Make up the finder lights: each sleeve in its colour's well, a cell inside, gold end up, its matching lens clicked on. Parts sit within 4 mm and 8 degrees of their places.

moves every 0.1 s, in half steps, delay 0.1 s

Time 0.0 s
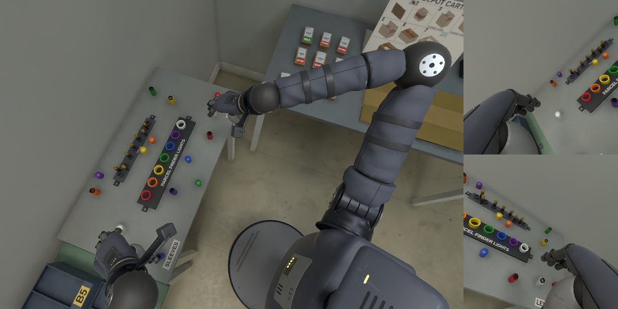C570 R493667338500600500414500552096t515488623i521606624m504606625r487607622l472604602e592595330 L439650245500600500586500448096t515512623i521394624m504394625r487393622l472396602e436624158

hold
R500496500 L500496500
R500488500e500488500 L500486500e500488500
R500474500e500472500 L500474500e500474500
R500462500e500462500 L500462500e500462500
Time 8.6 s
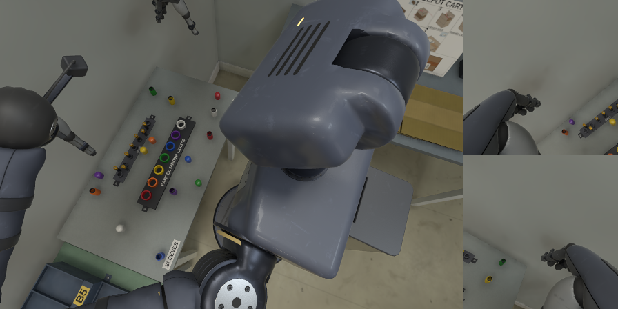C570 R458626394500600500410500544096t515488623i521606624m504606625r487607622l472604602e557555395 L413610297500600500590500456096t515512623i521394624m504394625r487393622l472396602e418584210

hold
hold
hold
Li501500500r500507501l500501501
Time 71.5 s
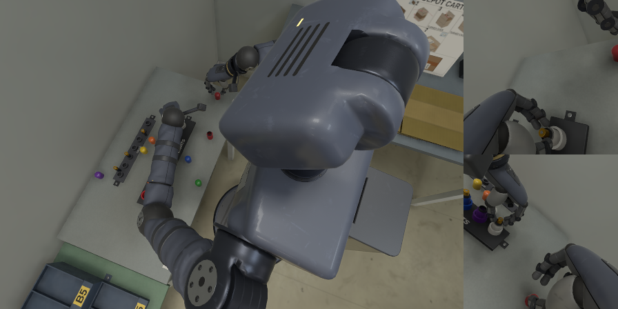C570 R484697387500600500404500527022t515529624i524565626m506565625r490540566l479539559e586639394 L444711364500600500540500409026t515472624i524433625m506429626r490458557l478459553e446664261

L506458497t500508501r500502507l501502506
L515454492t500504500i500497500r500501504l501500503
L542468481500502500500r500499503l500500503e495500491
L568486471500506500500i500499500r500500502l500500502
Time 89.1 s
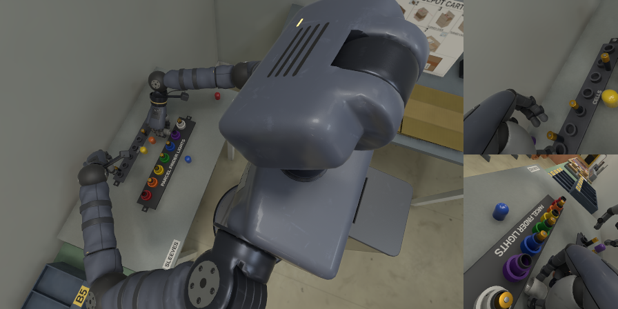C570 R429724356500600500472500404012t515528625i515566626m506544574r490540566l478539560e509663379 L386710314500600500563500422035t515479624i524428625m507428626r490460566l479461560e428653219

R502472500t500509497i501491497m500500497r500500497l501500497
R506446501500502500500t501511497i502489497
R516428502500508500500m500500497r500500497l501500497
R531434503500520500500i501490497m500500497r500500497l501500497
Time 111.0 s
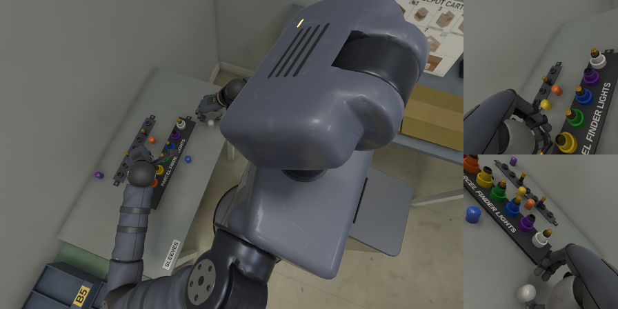C570 R476715366500600500401500510037t515521624i524573625m506573625r490540566l479539559e578663380 L426701313500600500556500417000t515459625i524447626m507448626r490460566l478461559e434659212

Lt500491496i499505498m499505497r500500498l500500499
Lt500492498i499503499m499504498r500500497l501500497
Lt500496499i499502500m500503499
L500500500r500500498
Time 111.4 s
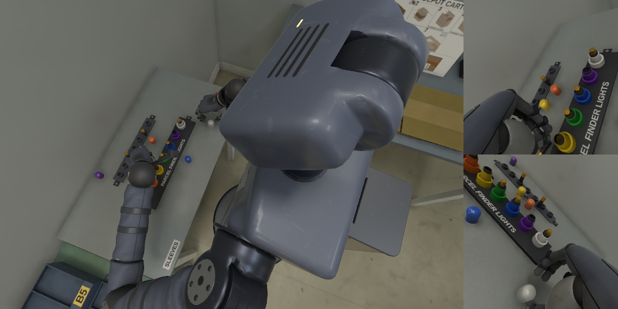C570 R476715366500600499401500510037t515521624i524573625m506573625r490540566l479539559e579663380 L426701313500600500556500417000t515457624i524448626m507449625r490460563l479461557e434659212

Lt500504501i501493502m500503498
Lt499520504i501476504m498512483
Lt498537503i496461502m498513465r500500502l500500501
Lt499541499i491456496m500504457l500500502
Lt502530497
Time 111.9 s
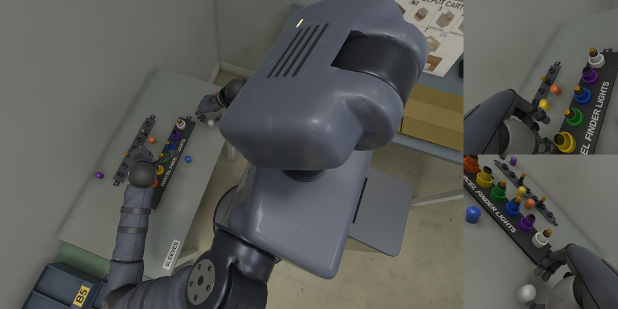C570 R476715366500600500401500510037t515521624i524573625m506573625r490540566l479539559e579663380 L426701313500600500556500417029t514484628i522417629m505463598r490460564l479461557e434659212

Lt501520496i495485496r500500502l500500502
Lt500512497m501498496
Lm500498497
Lt500495500i500508501
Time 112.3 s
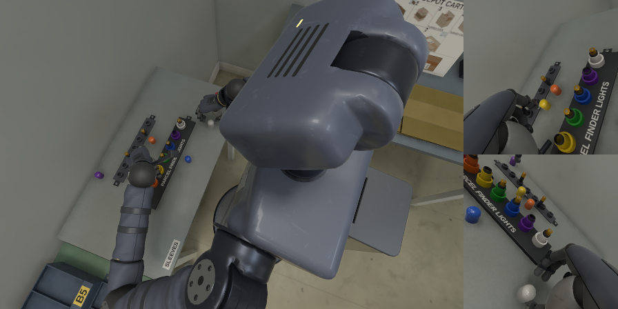C570 R476715366500600500401500510037t515521624i524573625m506573625r490540566l479539559e579663380 L426701313500600500556500417069t515510624i516395624m506458576r490460566l479461559e434659212

L496500499502498498500t500488501i499517501
L489502496505496495500t500487501i499516501
L483508493509494491500t500488500i500513500
L478512491512494486500t500488500i500513500
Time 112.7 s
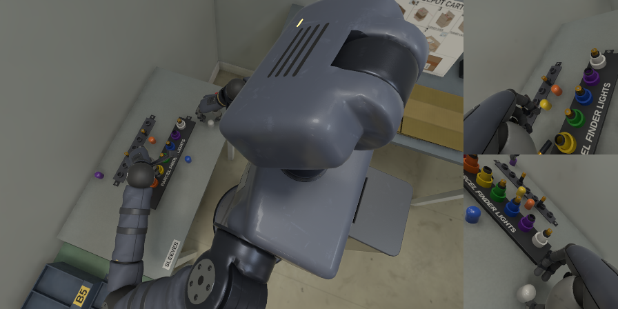C570 R476715366500600499401500510037t515521624i524573625m506573625r490540566l479539559e578663380 L424702313503600503557501418049t515499625i515412625m506456575r490460566l479461560e435659210

L478512489514492484500t500488500i500512500
L480510491514490486500t500489500i500512500
L483510493516490485500t500490500i500505500
L483510493516492483500t500491500i500505500
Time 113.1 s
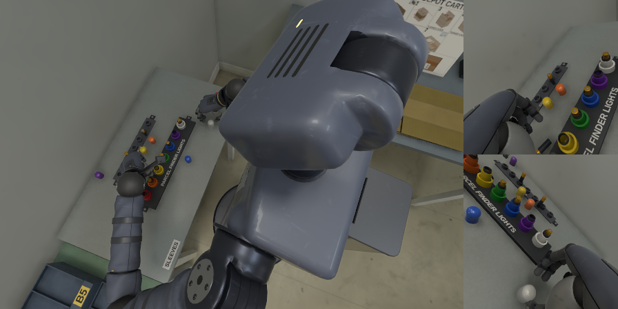C570 R476715366500600500401500510037t515521624i524573625m506573625r490540566l479539559e579663380 L420704312513598514563503422028t515484625i515426625m506457575r490460566l479461560e437658204

L483510493514492484500t500501500
L483510493514492486500t501497499i501509499m500500498r500500499l500500499
L485512492514490486500t500499500i500501500m501500500r499500500l501500500
L485510492514490486500t500493499i500504499m500500499r500500499l500500499
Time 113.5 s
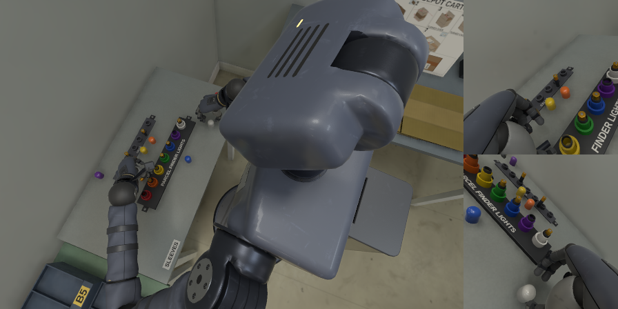C570 R476715366500600500401500510037t515521624i524573625m506573625r490540566l479539559e579663380 L417707310524593527569503427019t515479624i516433625m506457573r490460566l479461559e439658200

L485510492514492484500t499498500i499498500m500500501r500500501l500500501
L485512492514492484500t500498500i500503500r500500501
L485512492514492486500t501494499i501507499m500500498r500500498l500500499
L485514494516492485500t500498500i500501500m500499500r500500499l501500500
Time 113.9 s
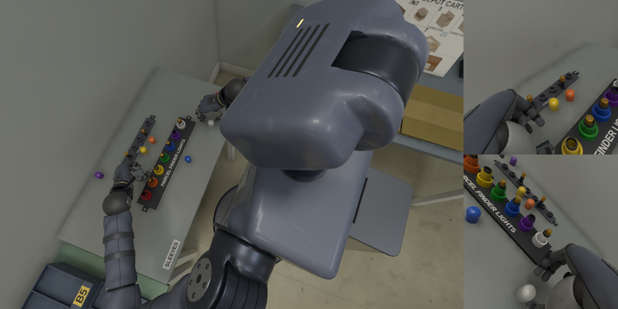C570 R476715366500600500401500510037t515521624i524573625m506573625r490540566l479539559e579663380 L414709309532587537573503431016t515476624i515433625m506457574r490460566l479461560e440658197

L483514495516490483500t500501500i499496500m500500501r500500501l501500500
L483516493514490484500r500500501l500500501
L482520491514492486500
L480524491514492486500
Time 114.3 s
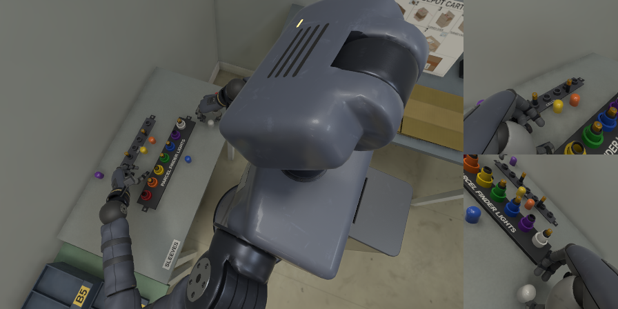C570 R476715366500600500401500510037t515521624i524573625m506573625r490540566l479539559e579663380 L410712308539577550578502437017t515476624i515431625m506457574r490460566l479461560e441658196

L480528491510492488500
L485530494509494491500
L491526497
L498516498
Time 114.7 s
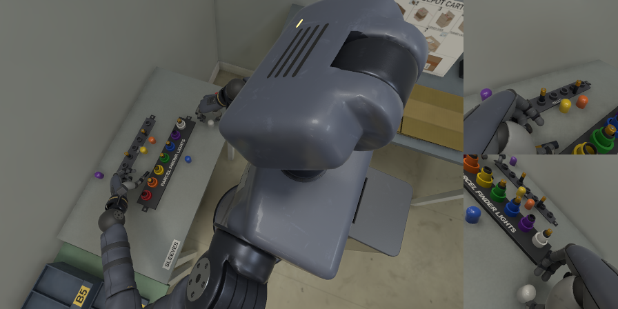C570 R476715366500600500401500510037t515521624i524573625m506573625r490540566l479539559e579663380 L407717307542571557580500441017t515476624i515431625m506457575r490460566l479461560e442660197

L500508500
hold
hold
hold
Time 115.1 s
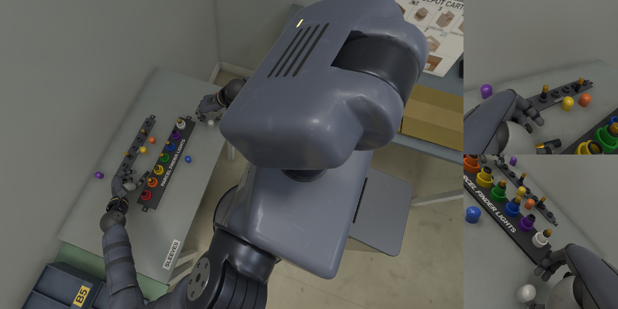C570 R476715366500600500401500510037t515521624i524573625m506573625r490540566l479539559e579663380 L407719307542571557580500441017t515476624i515431625m506457575r490460566l479461560e442660198

L500504500t500499500
L500510500t501494499i501505499m500500499r500500499l500500499
L500518500t500499500i500500501r499500500l501500500
L500524500t500495499i500504499m500500499r500500499l500500499
L500524500t499501501i499500501m500500501r500500501l500500501e503508510
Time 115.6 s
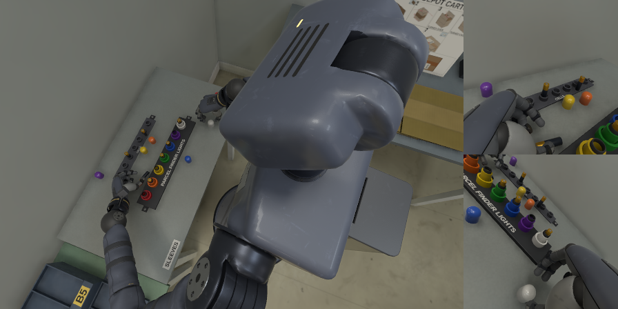C570 R476715366500600500401500510037t515521624i524573625m506573625r490540566l479539559e578663380 L407723307542571557580500441013t515473624i515432625m506457574r490460566l479461559e443662199

L500520500t500498500i500503499m500499500r501500500l500500499e501506508
L500514498t500503501i500498501m500500501r500500501l501500500
L500510500t500502500i500499500
hold
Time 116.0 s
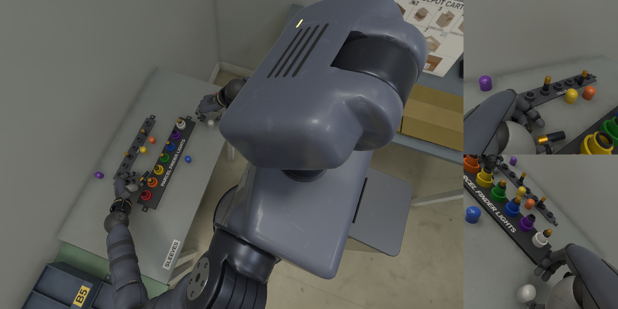C570 R476715366500600499401500510037t515521624i524573625m506573625r490540566l479539559e579663380 L407726306542571557580500441013t515473624i515433625m506457574r490460566l479461559e443663201

hold
hold
Lt499499500i500501500
Lt500494499i501506499m500500498r500500499l500500499
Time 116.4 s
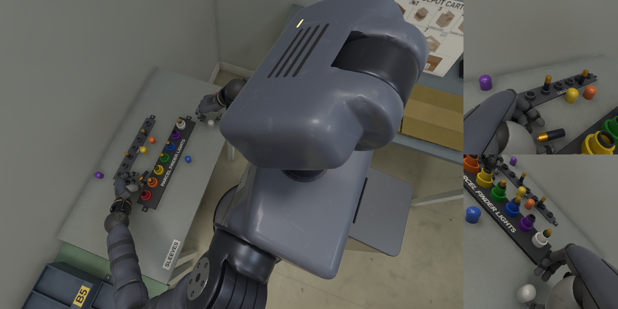C570 R476715366500600500401500510037t515521624i524573625m506573625r490540566l479539559e579663380 L407726307542571557580500441013t516473624i515433625m506457574r490460566l479461559e443663201

L502500500t500490498i501511498m500500497r500500497l500500497
Lt500489497i501511497m500500497
Lt500492498i501508498m500500497r500500497l501500497
Lt500496499i500503499m500500497r500500497l501499498
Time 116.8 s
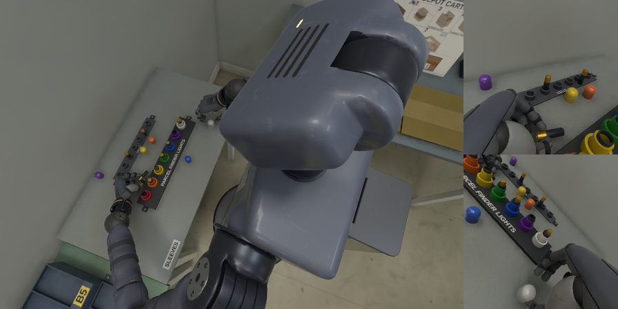C570 R476715366500600500401500510037t515521624i524573625m506573625r490540566l479539559e579663380 L407726307542571557580500441001t516465622i516442623m506457571r490460563l479461556e443663200

L500500500t500500501i500499501m500500497r500500497l501499498
Lt500501501m500500497r500500497l500500498
Lm500500497r500499498l500499498
L500500500t500498500i500501500m500499498
